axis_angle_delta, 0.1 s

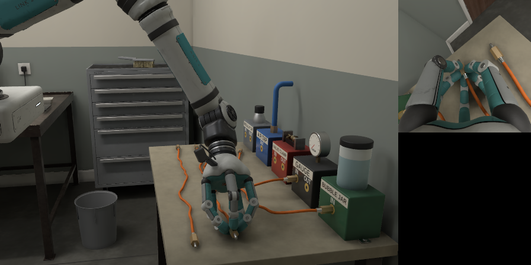R 591 -283 26, -6 -73 -68, 5 68 -73, 16, tips 0 -20 144, 12 -4 144, 8 11 144, -9 11 144, -14 -5 143. Base. Camera 410 -898 384, 18 95 -26, 98 -19 0

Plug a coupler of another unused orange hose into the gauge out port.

position: 0.0 0.0 0.8; rotation: 0.09 0.99 -0.06 0.1; gripper: 0.0; thumb: 0.0 1.5 -0.8; index: -2.2 0.7 -1.6; middle: -1.4 -1.9 -1.6; ring: 1.4 -1.8 -1.6; little: 2.1 0.7 -1.5
